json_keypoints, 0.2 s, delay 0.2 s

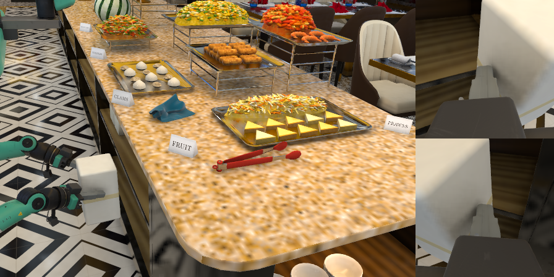R 295 -43 589, 83 42 -37, 38 -91 -16, 0. L 297 101 589, 83 -41 -37, -37 -91 17, 0. Base. Camera 159 -1167 1359, 37 81 -45, 92 -39 5
{"right": {"points": [195.4, -93.3, 633.5, 291.2, -34.3, 590.5, 298.8, -52.5, 587.2]}, "left": {"points": [196.5, 150.5, 633.3, 292.8, 92.1, 590.7, 300.3, 110.4, 587.3]}, "base": [0.0, 0.0, 0.000]}

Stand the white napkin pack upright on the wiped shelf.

{"right": {"points": [287.2, -61.8, 616.7, 381.0, 1.7, 575.9, 389.4, -16.4, 572.0]}, "left": {"points": [285.3, 178.6, 618.2, 382.0, 121.6, 574.6, 389.4, 140.2, 571.3]}}
